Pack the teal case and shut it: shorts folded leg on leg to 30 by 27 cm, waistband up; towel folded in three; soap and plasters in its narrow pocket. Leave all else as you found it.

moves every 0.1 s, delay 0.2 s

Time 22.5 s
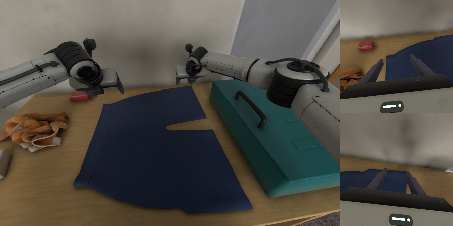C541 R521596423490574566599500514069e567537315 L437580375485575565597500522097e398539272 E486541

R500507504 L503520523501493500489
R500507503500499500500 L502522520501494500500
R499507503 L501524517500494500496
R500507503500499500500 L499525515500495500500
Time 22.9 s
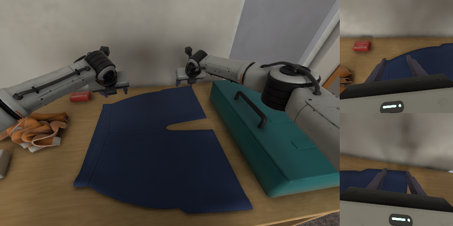C541 R521599425489574566599500516069e565540315 L439589386478575563595500533074e411542280 E486541

R500507503 L499526512501497500500e518508506
R500505503 L499521508
R499503502 L500514505
L500508502
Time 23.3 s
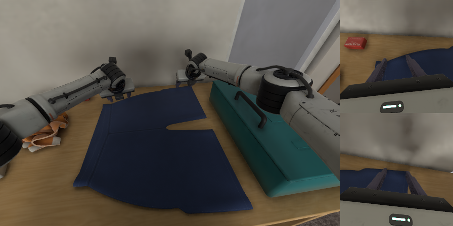C541 R521602426489574566599500517069e563542315 L438600392474574562592500539070e421546283 E486541

hold
hold
hold
R501502500 L500502500
R500504500 L500503500
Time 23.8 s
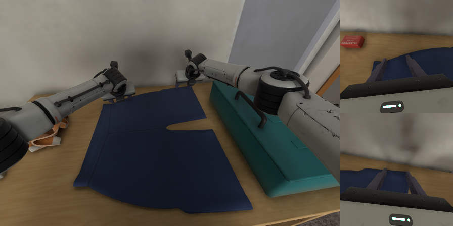C541 R520602427489574566599500517069e562542315 L439603392475574562592500538070e423548283 E486541

R500503500
L500501500
hold
hold
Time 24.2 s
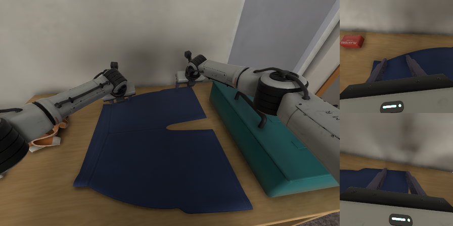C541 R520603427489574566599500517069e561543315 L438603392475574562592500538070e423548283 E486541

R500502500 L500502500
R500503500 L500503500
hold
hold
hold
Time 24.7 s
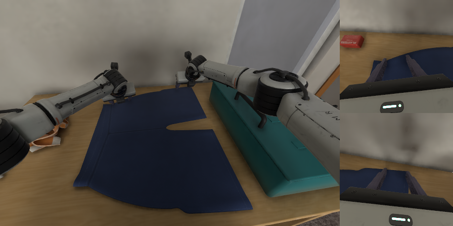C541 R520604427489574566599500517069e561543316 L438604393474574562592500538070e423549283 E486541

hold
R500502500500499500490 L500502500499500500490
R500502500500499500490
R500501500500500500490
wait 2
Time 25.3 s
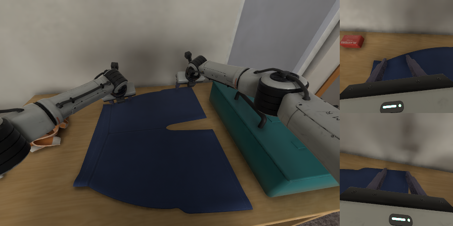C541 R520604427488574566598500517069e562543316 L438604393474574562592500539069e424548283 E486541

hold
R500502500499500500490 L500502500500500500490
R500502500499500500490 L500502500500500500490
R500501500500500500503
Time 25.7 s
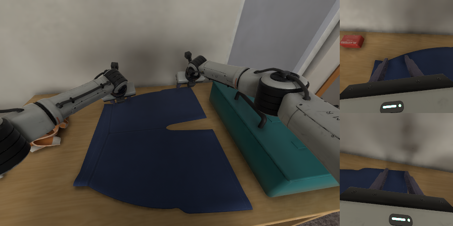C541 R521604427488574566598500517050e562543316 L438604393474574562592500539052e424548283 E486541

hold
R500502500500500500492 L500502500500500500490
L500502500500500500490
R500502500499500500490 L500502500499500500503
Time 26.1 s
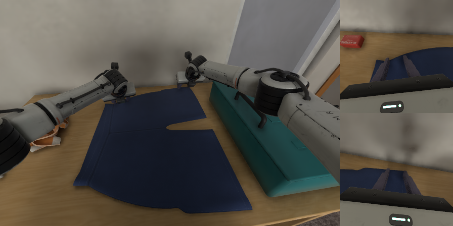C541 R521604427488574566598500517052e562543316 L438604393474574562592500539042e423548283 E486541

hold
hold
hold
R500501500500500500490 L500502500500500500490
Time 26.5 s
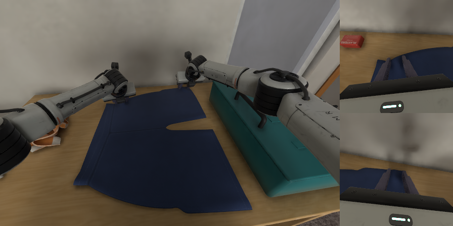C541 R521604427488574566598500517042e562543316 L438604393474574562592500539044e424548283 E486541

R500501500500500500490
R500502501500500500490
hold
hold
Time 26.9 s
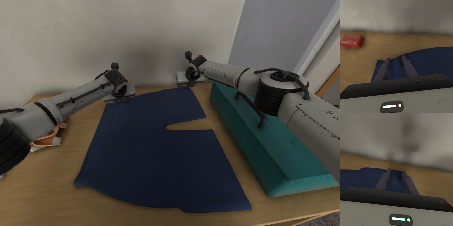C541 R521604427488574566598500517035e562543316 L439604393474574562592500539035e423548283 E486541

hold
R500501500500500500490 L499502500500500500490
R500501500500500500490 L499502501500500500490
R501502501499501500490
hold
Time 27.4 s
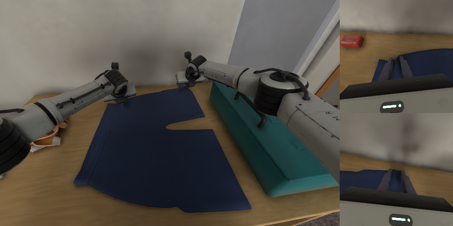C541 R520604427488574566598500518033e562543316 L439604393474574562592500538025e423549283 E486541

hold
hold
R502501501500500499491 L498502500499500500490
L498502500499500500490
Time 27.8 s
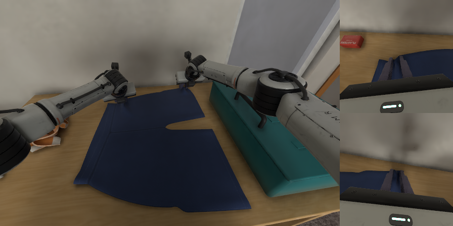C541 R520604427488574566599501517023e561543316 L439604393474574562592500538025e423549283 E486541

L498502500500499500490
hold
R502502501
L497503499499500501500
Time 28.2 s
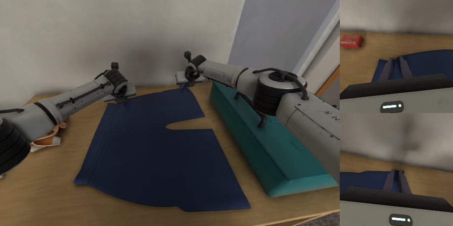C541 R520604426488574566598500518016e561543316 L439604393475574562592499538017e423549283 E486541

R503502501500500500492 L497502499499500501492
hold
hold
hold
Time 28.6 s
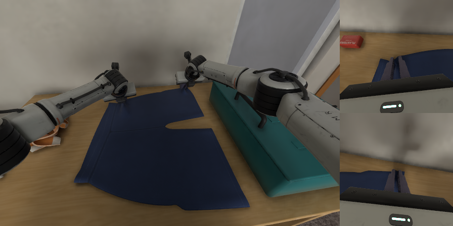C541 R520604426487574566598501518011e561543316 L439604393475574562593500538017e423549283 E486541

L496503500
R504502501500501499507
R504502501500501499490 L496503499499499500495
hold
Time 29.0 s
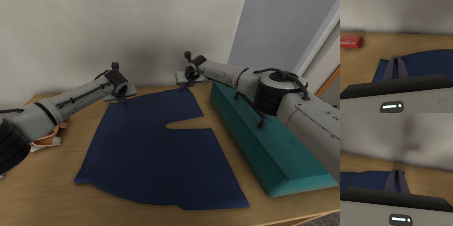C541 R520604426487574566598501518011e561543316 L439604393475574562593499538011e423549283 E486541

L496504499499499501500
hold
hold
L495504499499499501490
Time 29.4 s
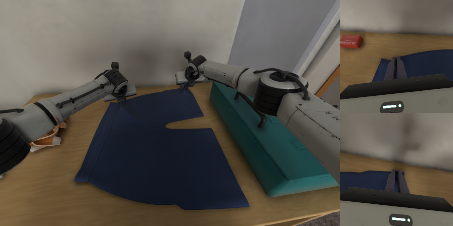C541 R519604426487574566598501518009e562543316 L440604393475574563593499538006e423549283 E486541

hold
L495504499
hold
hold
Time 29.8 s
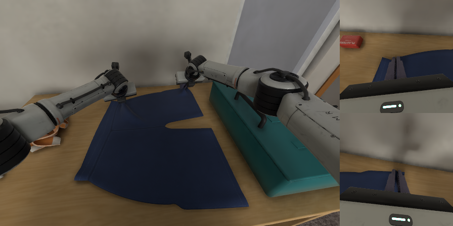C541 R519604426487574566598501518009e562543316 L440603393475574563593499538004e423549283 E486541

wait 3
R503492500501501499500 L496498498499500501500
R502481498 L497492497
R502472495502501499500 L498485496500500501500
R503466491 L499480495501501502500
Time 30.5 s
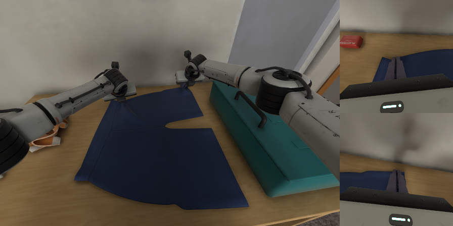C541 R519602425487574566598501518004e563542315 L440603392476574563593499537003e423548283 E486541

R503466486502500500500 L499479494501501502500
R504467483503500500500 L498479493502501501500
R505469479503500500500 L498479492503502501500
R505469476503500500500 L497479490503502502500e482489494
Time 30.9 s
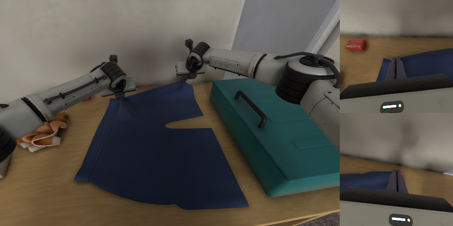C541 R519588420487572568598500518003e571535315 L441595390476573564593500536003e419545282 E486541

R505471475503501500500 L497480489502502502500
R504473474503501500500 L498481488502502501500
R504474474503500500500 L497482488503503501500
R504474473503500501500 L497482488503503502500
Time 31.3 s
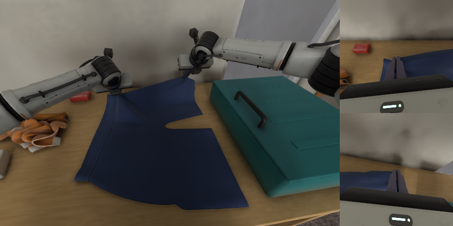C541 R521576409487569572598500517004e583527311 L440586386477569568595500532003e412542280 E486541

R503475472503500501500 L497482487503503502500
R503476471503501500500 L497483485503503501500
R503477470503501500500 L496484484504503501500
R502479471503500500500 L496485485504503502500
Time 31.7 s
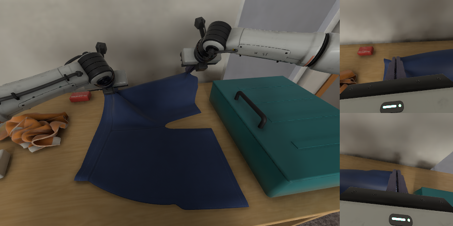C541 R521565397486565575598501518004e593523306 L440579380480566573596500527003e404540276 E486541

R502484477502500500500 L496489488502503502500
R502489485501501500500 L496493492501502501500
R502494493501501500500 L497496496
hold
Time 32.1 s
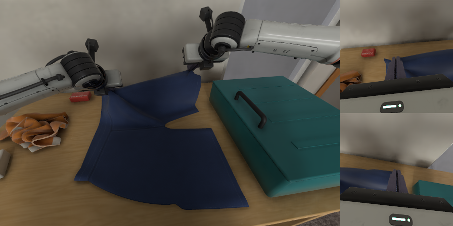C541 R522558386486562577598500518004e599520302 L439574374483562577598500522003e397539272 E486541

hold
hold
hold
hold
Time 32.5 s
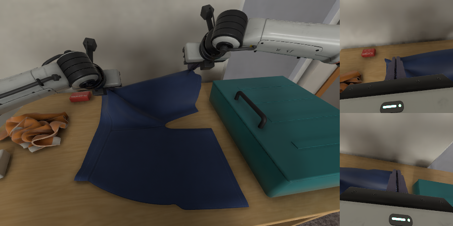C541 R522557384486562577598501517004e600520302 L439573373483562577598499522003e396539271 E486541

hold
hold
hold
hold
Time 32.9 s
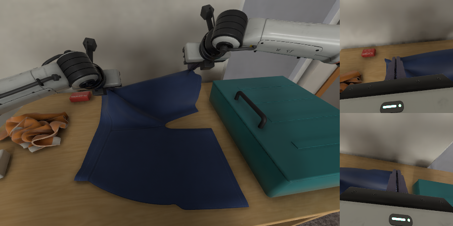C541 R522557384486562577598501517004e600520302 L439573373483562577598499522003e396539271 E486541

hold
hold
hold
hold
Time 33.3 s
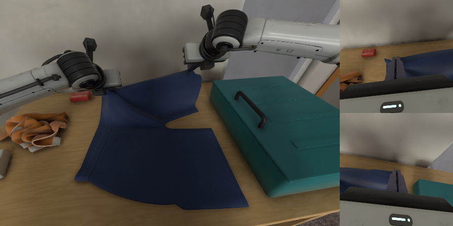C541 R522557384486562577598501517004e600520302 L439573373483562577598499522003e396539271 E486541

B498500500
B491500500
B479500500
B465500500
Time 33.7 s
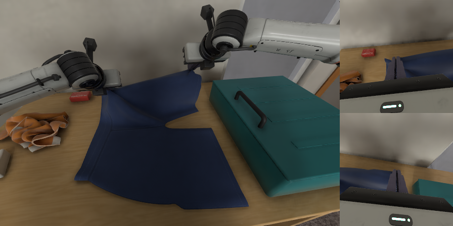C542 R522557384486562577598501517004e600520302 L440573373483562577598499522003e396539271 E486541

B454500500
B446500500
B441500500
B439500499
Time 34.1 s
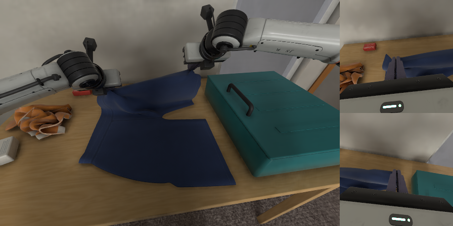C541 R522557385486562577598501517004e599520305 L439573373483562577598499522003e395539274 E486541

B441500499
B445500500
B452500500
B461500500
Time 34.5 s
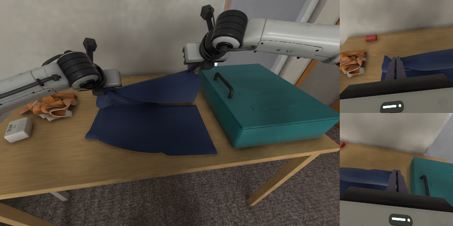C541 R522557385486562578598501517004e599520305 L439573373483561577598499522003e395539274 E486541

B473500500
B486500500
hold
hold
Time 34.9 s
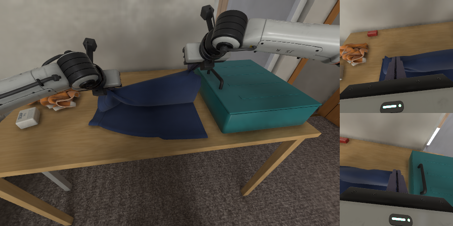C541 R522557385486561578598501517004e600520303 L439573374483561577598499522003e396539272 E486541

hold
hold
hold
hold
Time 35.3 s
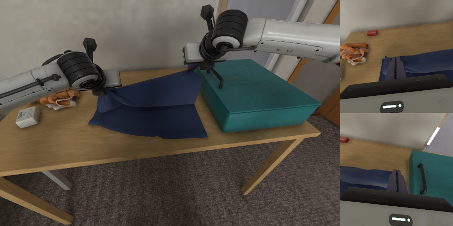C541 R522557385486562577598501517004e600520302 L439573373483562577598499522003e396539271 E486541

R500500500500500500500 L500500500500500500500
hold
hold
hold
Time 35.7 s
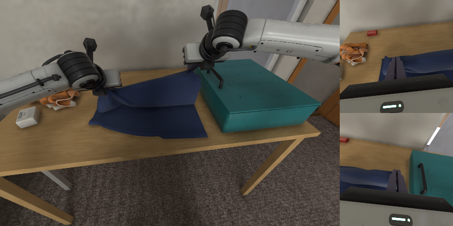C541 R522557384486562577598501517004e600520302 L440573373484562577598499521003e396539271 E486541

hold
hold
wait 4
R501504492501500500500 L499503497501501500500
R501509483502501500500 L499507494502502501500
